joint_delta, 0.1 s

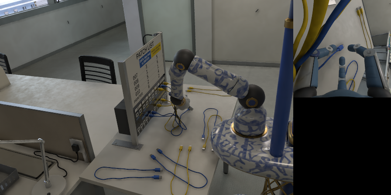R joints -8 54 -27 115 95 -29 42, 461 -301 57, 6 -78 -62, -85 -36 38, 35, tips 0 -25 147, 22 13 147, -22 13 146. Torso joints 564. Base. Camera -5 1121 938, 41 -78 -47, -91 -40 -12

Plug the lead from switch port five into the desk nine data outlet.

R481508480511473523527501t500500500i500500500m500500500 B500500500
